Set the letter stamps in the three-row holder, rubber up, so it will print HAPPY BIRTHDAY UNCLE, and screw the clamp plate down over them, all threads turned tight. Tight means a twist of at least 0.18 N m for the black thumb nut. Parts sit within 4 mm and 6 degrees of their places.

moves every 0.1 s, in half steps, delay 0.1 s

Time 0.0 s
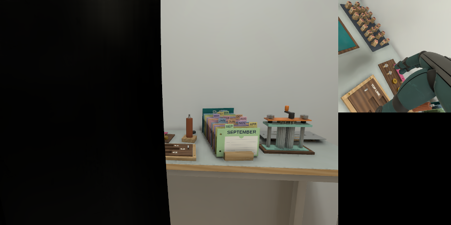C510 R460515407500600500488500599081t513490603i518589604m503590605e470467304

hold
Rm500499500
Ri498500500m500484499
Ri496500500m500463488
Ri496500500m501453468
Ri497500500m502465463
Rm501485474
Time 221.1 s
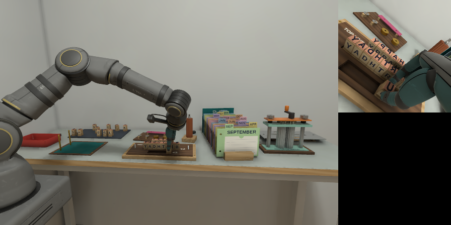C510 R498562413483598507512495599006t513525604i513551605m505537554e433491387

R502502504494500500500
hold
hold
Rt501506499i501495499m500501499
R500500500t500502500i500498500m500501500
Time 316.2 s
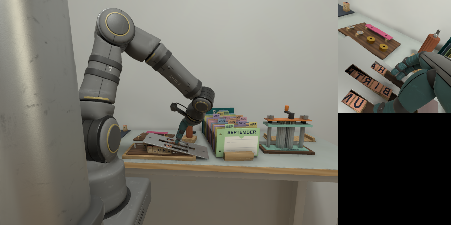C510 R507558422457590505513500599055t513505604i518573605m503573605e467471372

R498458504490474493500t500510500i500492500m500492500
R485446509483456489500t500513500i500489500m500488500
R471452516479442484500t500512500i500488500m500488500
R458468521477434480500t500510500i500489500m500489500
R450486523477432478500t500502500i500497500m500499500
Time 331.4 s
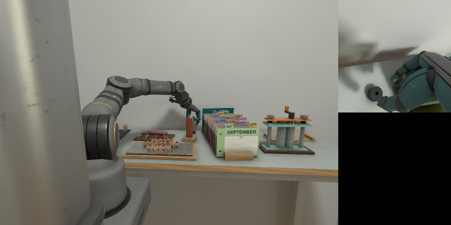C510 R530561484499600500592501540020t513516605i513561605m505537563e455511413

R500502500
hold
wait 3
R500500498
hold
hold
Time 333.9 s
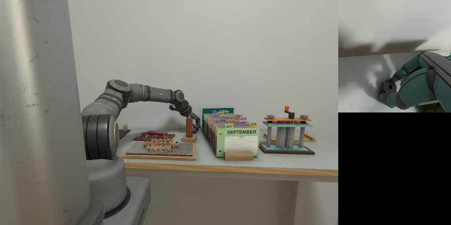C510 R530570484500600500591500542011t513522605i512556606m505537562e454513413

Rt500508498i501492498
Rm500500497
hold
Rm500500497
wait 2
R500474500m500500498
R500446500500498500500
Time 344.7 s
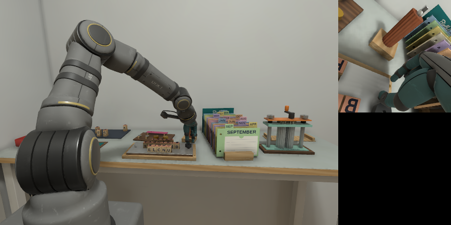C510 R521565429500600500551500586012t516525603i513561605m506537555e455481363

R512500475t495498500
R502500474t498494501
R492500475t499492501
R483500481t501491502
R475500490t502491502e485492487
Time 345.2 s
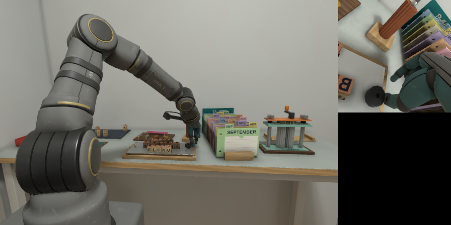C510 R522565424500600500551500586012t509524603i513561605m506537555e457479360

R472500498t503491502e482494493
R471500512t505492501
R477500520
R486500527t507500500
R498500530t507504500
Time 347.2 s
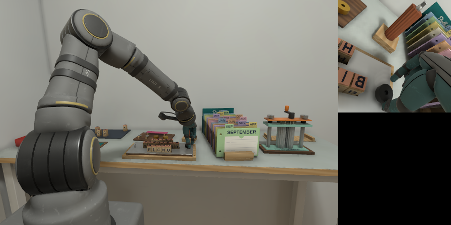C510 R518565423500600500551500586022t504514604i513561605m506537555e455477358

R496500530t509502500
R508500529t509507500
R518500525t507512500
R527500514t503515499
R530500504t499516499
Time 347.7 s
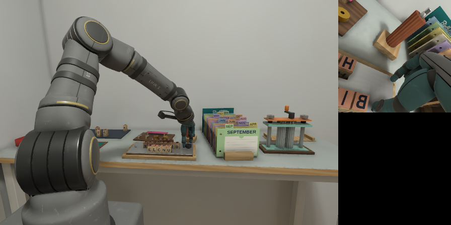C510 R518565429500600500551500586028t518508605i513561605m506537555e455479361

R529500492t496513498e510506507
R525500482
R516500475t493503500
R504500472t491498501
R492500475t491494501
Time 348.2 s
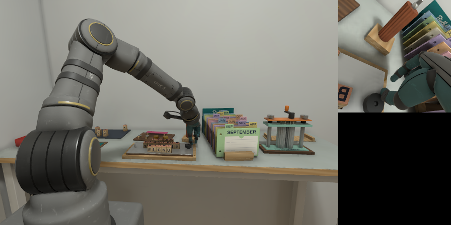C510 R523565426500600500551500586008t516528602i513561605m506537555e457480362

R481502481t493491501
R475500490t496489502
R472500496t500488502
R474500492t503490502
R479500486t506492501
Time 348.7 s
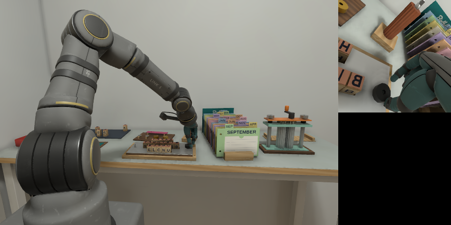C510 R519565423500600500551500586017t504519604i513561605m506537555e456477358

R487500489t507496501
Rt504501500m500500502
Rt503504500m500500504
Rm500500505
Rm500500504
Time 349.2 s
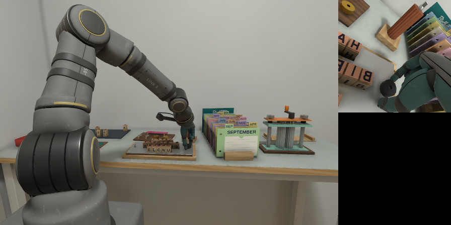C510 R517565421500600500551500586020t512516604i513561605m506536558e455476355

R502500502m500500503
R505500508
R509500517
R502500522
R494498524
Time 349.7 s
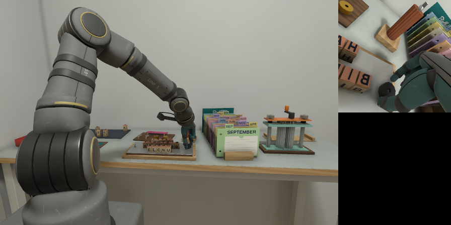C510 R518565423500600500551500586021t512515605i513561605m506536562e455476357

R492500528t501505500
R500500530t502508500
R510500529t502510499
R521500522t501512499
R527500510t499512498
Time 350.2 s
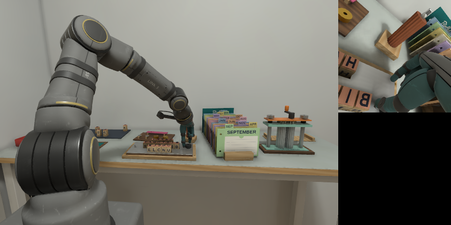C510 R517565428500600500551500586022t515514605i513561605m506536562e454479361

R530498500t497509498
R529498490t495505499
R521500481t494501500
R512500477t497497501
R502500474t498494501
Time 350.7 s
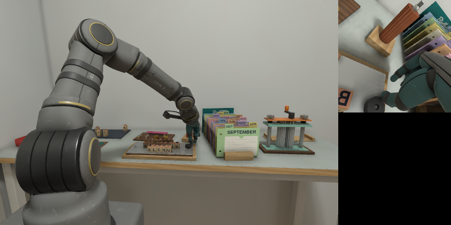C510 R523565427500600500551500586010t512526603i513561605m506536562e457480362

R492500477t499493501e493488485
R481502481t500491501
R475502488t502490502
R470500498t503490502
R471500512t506491502
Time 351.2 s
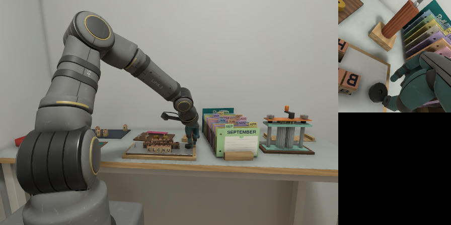C510 R520565423500600500551500586016t507520604i513561605m506536562e456478359

R477500520t508495501
R486500527t509500500
R496500530t508504500
R508500529t506507499
R518500523t503509499
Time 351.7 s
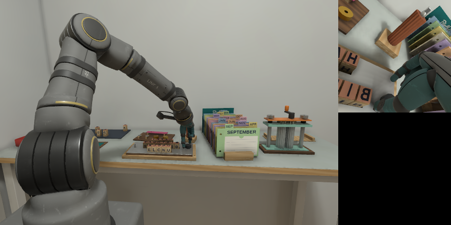C510 R517565427500600500551500586027t516509605i513561605m506536562e454478360

R525500512t500509499
R528500500t497507499
R527498490t496506500
R523500482t494504500
R512500475t493500500
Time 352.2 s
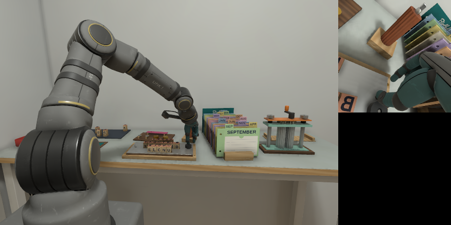C510 R522565429500600500551500586014t520523604i513561605m506536562e456481363

R502502472t492497501
R492500473t493494501
R486500477t494490502
R485496481t496487502
R489494483t499485502
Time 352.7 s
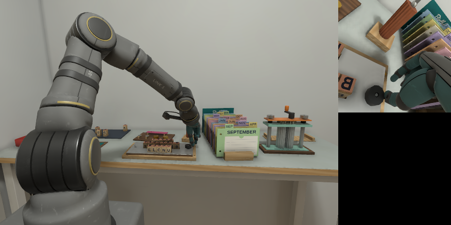C510 R522564423500600500551500586008t509528603i513561605m506536562e457478359

R487488489t502487501
R484486493t504492501
R480488497t504501500
R478494496t503505500
hold
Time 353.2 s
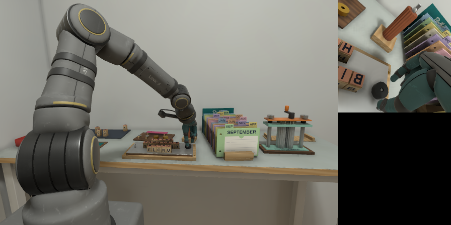C510 R518562421500600500551500586023t512514605i513561605m506536562e455475355

hold
hold
R500502500498458500500e528502500
R500502500500418500500
R502506502502414500500
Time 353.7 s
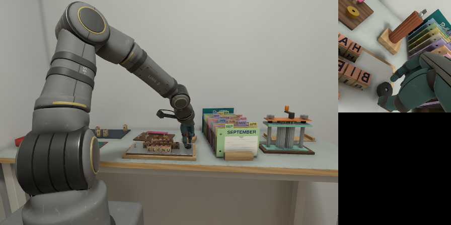C510 R516562421500600499538501592019t512518605i513561605m506536562e456475354

R502512502502434500500
R500516500500452500500
R500514498500462500500
R500510498500474500500
hold
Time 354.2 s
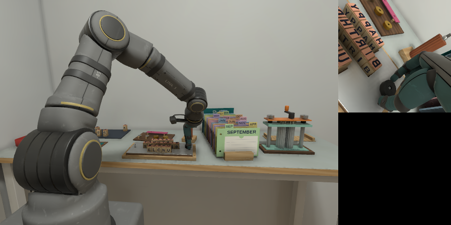C510 R516565421500600500492500600019t512518605i513561605m506536562e465478358

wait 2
Rt500503500i500497500
Rt500505500i500494500
Rt500505500
Rt500505500i500494500
Rt500505500i500499500
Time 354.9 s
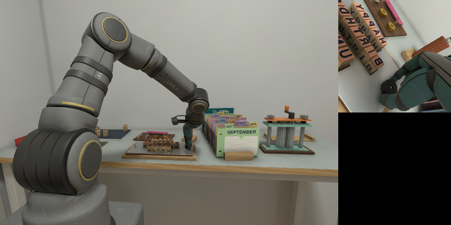C510 R516565421500600500488500599013t513521605i513557606m506536562e466479358

Rt501505498i501493498
Rt502517494i503481493m500500498
Rt503527488i505471487m500500497
Rt504530487i506469485
Rm500500497
Rt503529487
Rm500500497
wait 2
R502498500500510500500m500500498
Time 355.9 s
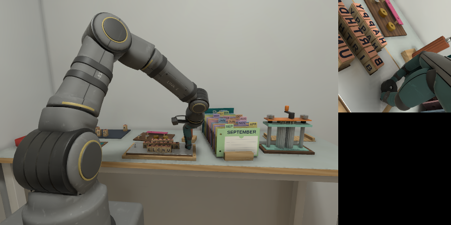C510 R516565421500600500488500599009t512524604i513554605m506537556e466479358

R502498500500524500500
R502498500500538500500e477490490
R502498500500544500500m500501498
R500498500500546500500
R500498500500548500500t507530487
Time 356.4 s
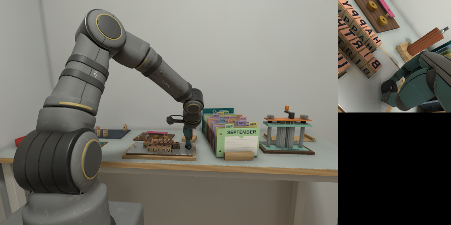C510 R516565421500600500508500600009t510524604i513554605m506537554e463477357

R502498500500548500500
R502498500500546500500
R502498500500546500500
R502498500500546500500
R500498500500546500500
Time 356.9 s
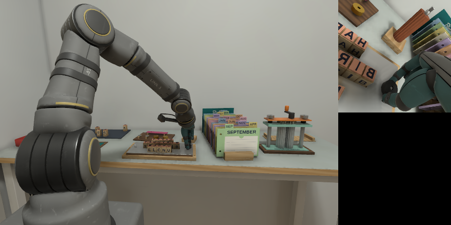C510 R516565421500600500544500590009t509524604i513554605m506538553e457475355

R500500498500546500500t510530486e440520528
R502498498500546500500
R502498498500546500500
R502498498500542498500
R500498498500532498500
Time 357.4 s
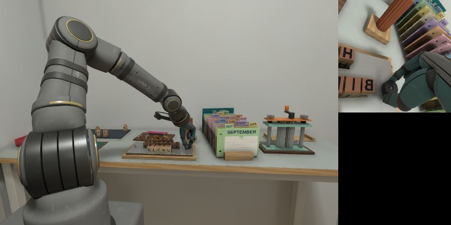C510 R516565421499600500573500568009t508525604i514554605m506538553e444480361

R500498498500522500500t514530486
R502498498500518500500
R502500498500498500500
R500500498t517531486i504471486
hold
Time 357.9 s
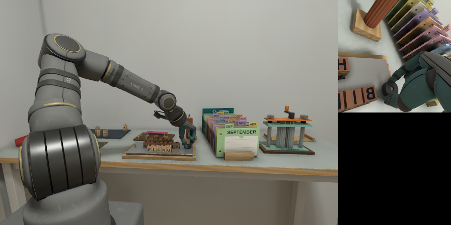C510 R516565421501600501583499556008t505525603i515553605m506538553e436486365

hold
hold
Rt513524491i503477490
Rt505509498i500492498
Rt500499500i501500500
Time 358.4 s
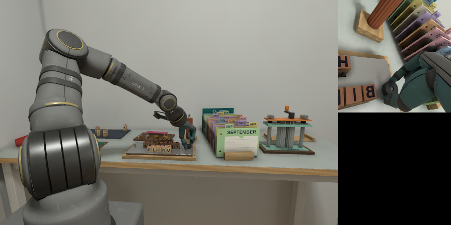C510 R516565421501600501581499559009t506524604i513554605m506538553e438484364

Rt501499500i502501500
Rt502498500i501502500
Rt501498500i500502500
Rt502493500i500505500m500500502
Rt504495500i499506499m500499505
Rt505497501i498505500
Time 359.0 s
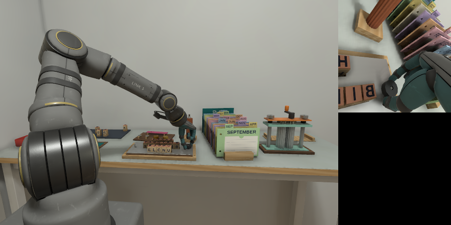C510 R516565421501600501581499558016t506520604i515558606m506538553e438485364

Ri498501500m499500505
Rt503501500i499499500m499500505
Rt502501500
Rm500500502
Rm500500501
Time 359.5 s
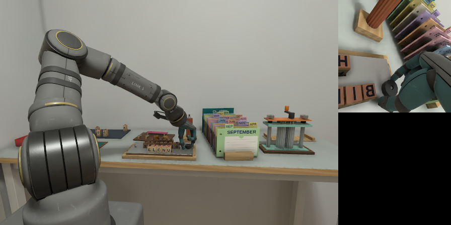C510 R516565421501600500581499558019t512517604i513562605m505536561e438485364

Rm500500501
R502498500
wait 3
R500472500500498500500t500499500
R496444504500492500500
R473426514500478500500
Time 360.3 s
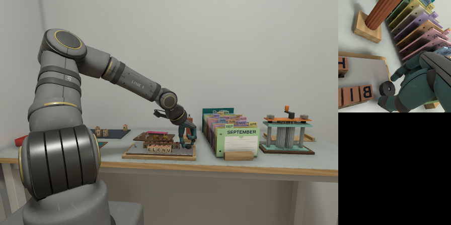C510 R516562421501600500581499559019t512517604i513562605m505536562e438484364

R446428528500462500500
R419452544500446500500
R402478551500438500500e515468455
R396496555498434502500e524474466
R398500553498432502500e532480476
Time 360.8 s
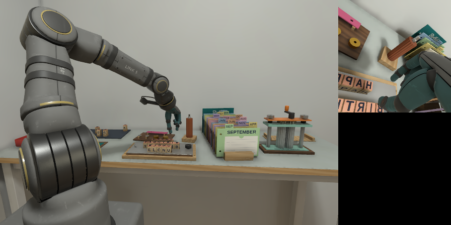C510 R501551429501600501554499584020t512517604i513562605m505536562e438477353

R402498553500432502500e535486486
R402498553500432500500e528494500
R400498553500432500500e519502513
R396500555500432502500e508510525
R392500557500434502500e500518534
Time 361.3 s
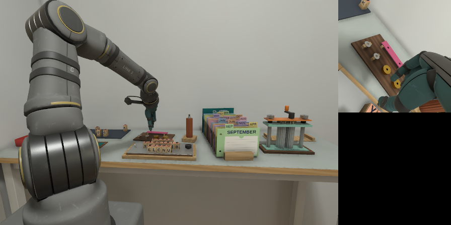C510 R477551441501600500502500600020t512517604i513562605m505536562e444475351

R392500557500440502500e493524540
R404500549500454502500e489524535
R425500539502468502500e488522529
R456500523502482502500e493514516
Re497506508
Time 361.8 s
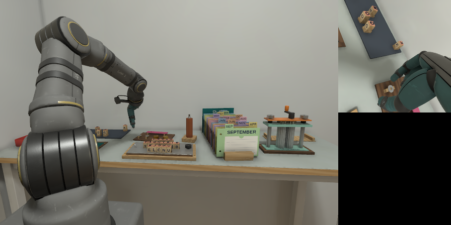C510 R455551453500600500464500593020t512517604i513562605m505536562e442479359

R498500502
R500500500500500500500
hold
hold
B500501500
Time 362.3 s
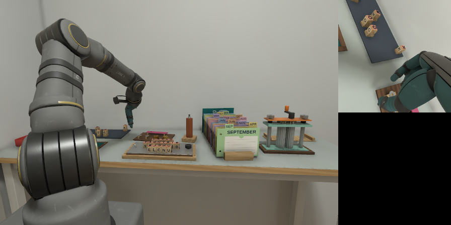C510 R454551453500600500462500593020t512517604i513562605m505536562e442480360

B500507500
B500518500
B500532500
B500544500
B500553500
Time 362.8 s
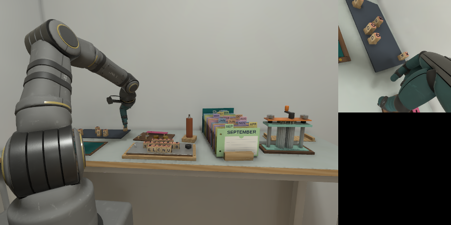C510 R445551454500600500462500593020t512517604i513562605m505536562e434480361

B500559501
B500562501
B500563500
B500560500
B500555500
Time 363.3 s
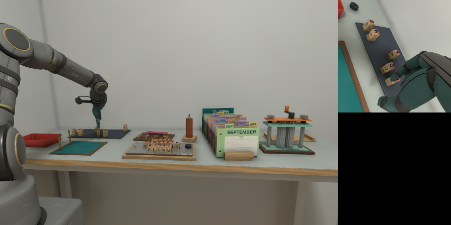C510 R412551458500600500462500593020t512517604i513562605m505536562e403480364

B500546500
B500536500
B500523500
B500511500
hold
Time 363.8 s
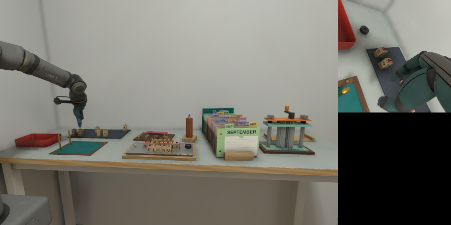C510 R392551460500600500462500593020t512517604i513562605m505536562e381480367

hold
hold
hold
hold
hold
R479500511
